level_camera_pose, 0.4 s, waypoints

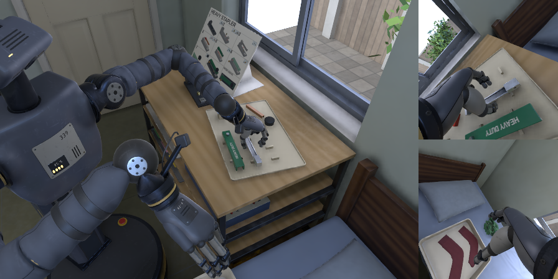R -37 571 305, 0 100 0, 84 0 -54, 96, tips 15 -12 123, 21 106 124, 4 106 125, -13 107 122, -28 104 102. L 138 823 837, 0 100 0, -97 0 -23, 46, tips 15 -16 124, 23 -77 125, 7 -77 126, -10 -40 66, -21 -39 59. Base. Camera 880, -2 69 73, 100 3 0
R491643326500600500584500446096t500500500i500500500m500500500r500500500l500500500 L535706459500600500403500477046t500500500i500500500m500500500r500500500l500500500 B500500500

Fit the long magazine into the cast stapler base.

L535712459500600500403500477030t500492500i500510500m500512500l500500499
